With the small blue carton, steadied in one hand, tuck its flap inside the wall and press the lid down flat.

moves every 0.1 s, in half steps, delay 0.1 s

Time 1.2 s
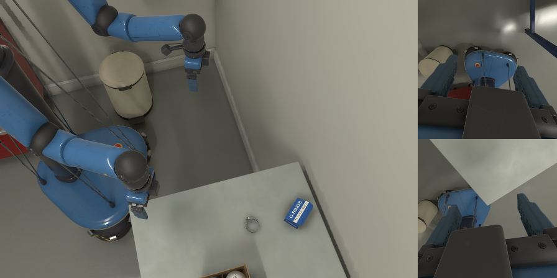C562 R449765341500600500481500402094e381732374 L484765448500600500481500402094e413727478

hold
B501501499
B505502497
B510504494
B515506491
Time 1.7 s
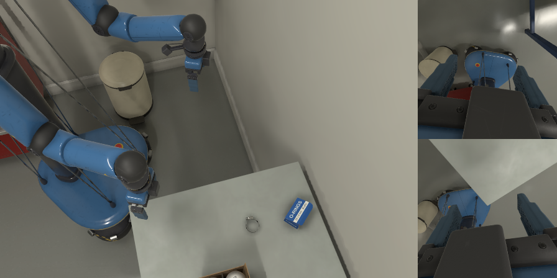C562 R450765341501600500480500402094e383732375 L486765447500600500480500402094e416727477

B519509488
B523510486
B527512484
B530513482
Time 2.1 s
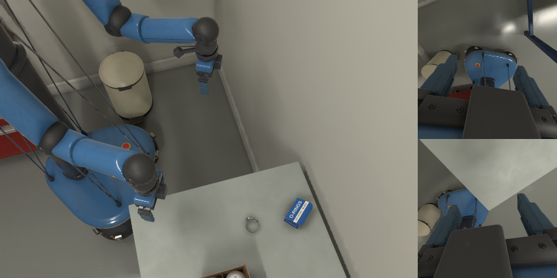C562 R456765339500600500477500403094e388732375 L495765444500600500476500403094e424728477

B532514480
B533514479
B534514478
B535514478
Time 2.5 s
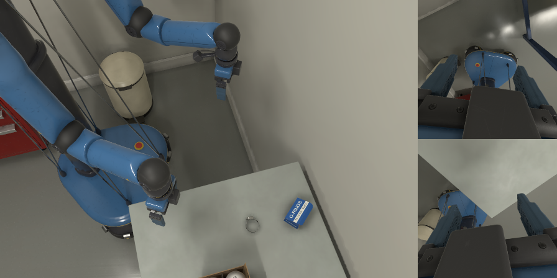C562 R464765335500600500471500404094e399732376 L510765438500600500470500405094e440727475

B534515479
B533514480
B531513481
B528512482
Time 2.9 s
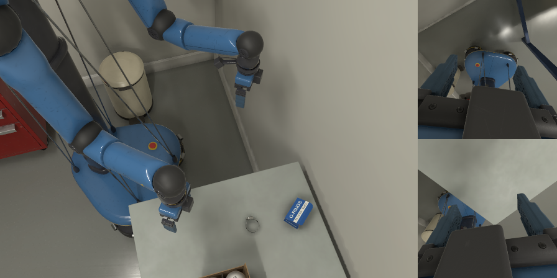C562 R473765331500600500464500407094e410732375 L525765430500600500464500407094e458727472

B525511484
B522509487
B517508489
B512506492
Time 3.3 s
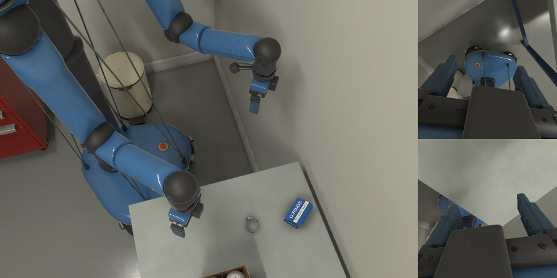C562 R479765327500600500460500408094e419732375 L536765424500600500460500408094e472727469

B508504495
hold
hold
hold
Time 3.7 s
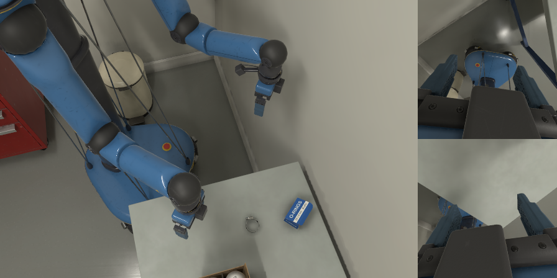C562 R481765326500600500459500409094e422732374 L539765422500600500459500409094e476727468

hold
hold
hold
R544492495508488493460 L517486470498502493500
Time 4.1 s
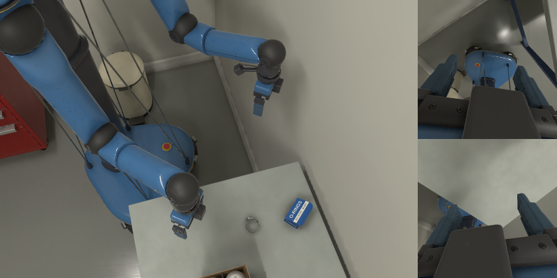C562 R480765326500600500459500409094e421732374 L538765422500600500459500409094e476727468

R582484491515478486460 L531468438495504486500
R596476489516474485460 L535460424495506484500
R597472490516474482500 L533460422494506485500
R596464495517476480500 L530458423494506485500
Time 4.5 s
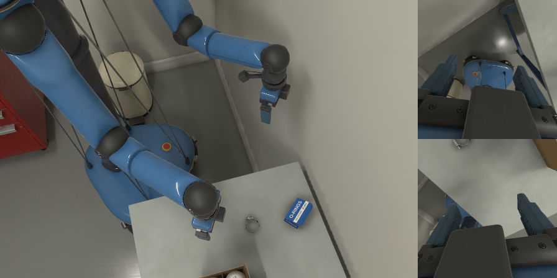C562 R497762325509599511475513404091e430727368 L544759410509600497456501410094e479724462

R593458499517476480460 L528454423492506484500
R589450501516476479460 L523450422492506484500
R586442505516476479460 L519446422492506484500
R585438506517478478472 L516444419490506483500
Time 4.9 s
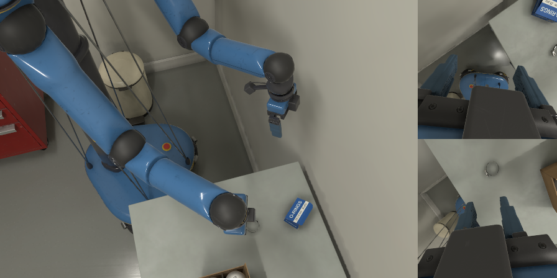C562 R517752324519595526495527404034e443717358 L550748392520597491452502412094e484717452

R580434507517480478500 L512444417489506484500
R576428509515480476500 L507442418491506486500
R573424512515482476500 L504438421491506486500
R569420514517484478500 L502438421489508484500
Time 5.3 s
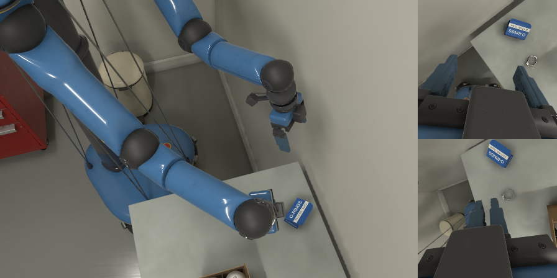C562 R535737326529586541516538409013e454703351 L553736374531594483448502414094e486709442

R562414517517484478500 L498436423489508484500
R558412516514484478500 L494434425490506487500
R552412517514486478500 L492436427490506487500
R542424514512490481500 L491446438491506488500
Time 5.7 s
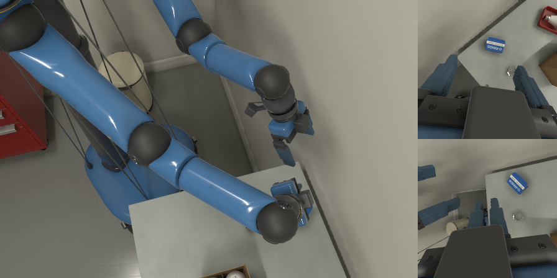C562 R549719330537575555534544417013e463688345 L552722357539588474444501417094e486701433

R529442512509494484500 L490458453493504492500
R516466509506496492500 L494476475495502496500
R505488504
hold
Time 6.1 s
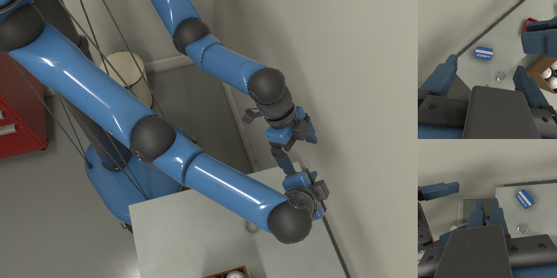C562 R554708332540568561541546421013e467678343 L551715348543585470442500419094e485695428

hold
hold
hold
hold
R498500499
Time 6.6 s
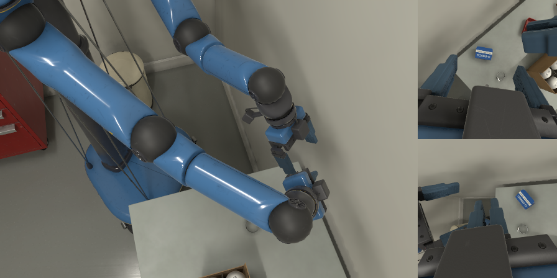C562 R554708332540568561541546421013e467678343 L551715348543585469442500419094e485695428

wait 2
R499498502
hold
R500502500 L500500500
R500506500e500510500 L500506500e500508500
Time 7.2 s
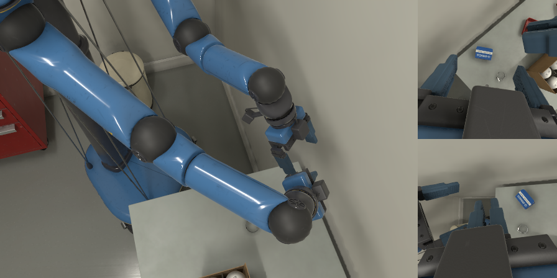C562 R554708332540569561541546421013e466678343 L551715348543585469442500419094e485695428

R498514499e498522499 L500516500e500518500
R499526502e497530500 L500524500e499528502
R500532500e500534500 L500530500e499532502
R500540500e500540500 L500540500e499542502
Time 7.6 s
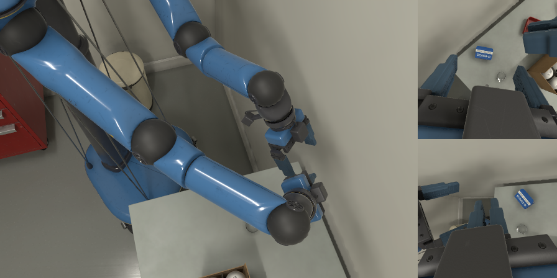C562 R554712332540569561541545421013e466682343 L551718348543585469442500419094e485699428

R500546500e500544500 L499548502e499546502
R500552500e499546502 L499554502e498548503
R500550500e499546502 L500550500e498546503
R500546500e500546500 L500544500e499544502
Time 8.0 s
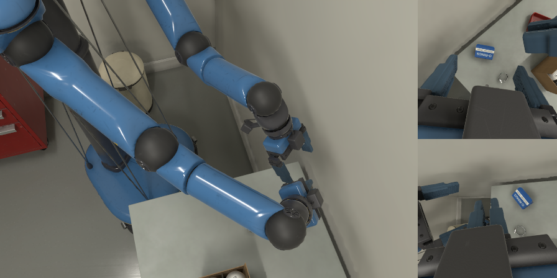C562 R554722332540569561541545421013e466691343 L551729348543585469442500419094e484709428

R499544502e500546500 L500542500e499544502
R499542502e500544500 L498544499e499544502
R500542500e500544500 L498544499e499544502
R500542500e500544500 L499542502e499544502
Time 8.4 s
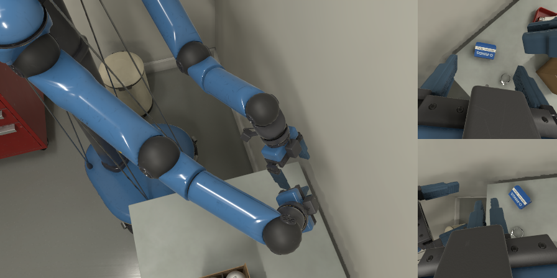C562 R554733332540569561541546421013e466701343 L551739348543585469442500419094e484718428

R500540500e500544500 L499538502e500544500
R500540500e500544500 L500540500e500542500
R499542502e500546500 L500542500e500544500
R499544502e499546502 L500544500e499546502
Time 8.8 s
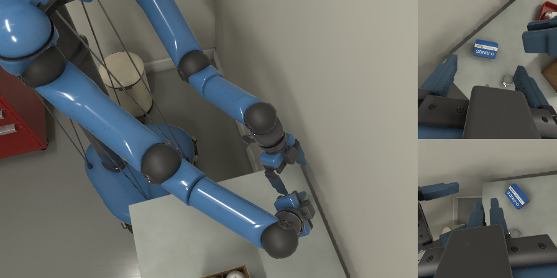C562 R554742332540569561541545421013e466710343 L551748348543585469442500419094e484728428

R500544500e500546500 L500544500e499544502
R500544500e500544500 L500544500e499544502
R500542500e500544500 L500542500e499544502
R500544500e500546500 L499544502e499546502
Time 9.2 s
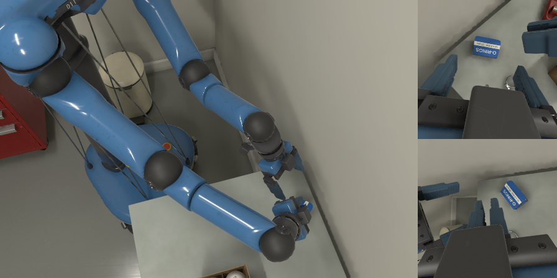C562 R554752332540569561541546421013e466720343 L551758348543585469442500419094e484738428

R500546500e500546500 L499544502e499546502
R499542502e500546500 L500542500e500544500
R499542502e500546500 L500544500e500544500
R500544500e500546500 L500544500e499546502
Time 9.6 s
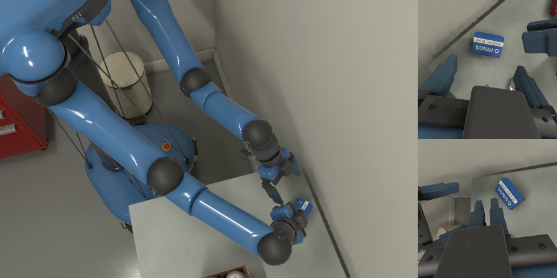C562 R554762332540569561541546421013e466730343 L551768348543585469442500419094e484748428

R498544499e498544499 L500542500e499544502
R498542499e498544499 L500542500e499544502
R500540500e500544500 L499540502e500544500
R500534500e500544500 L499534502e500542500
